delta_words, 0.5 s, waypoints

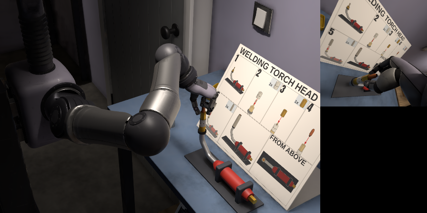R 116 719 981, 0 100 0, 100 0 -5, 8, tips 12 24 104, 14 52 106, 5 37 52, -8 36 46. Base. Camera 894, 0 58 81, 100 1 0

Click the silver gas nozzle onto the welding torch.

R left 19 up 56 away 33 ccw 15 open 13t501492500i499511499m500499509r500498508 B500500500
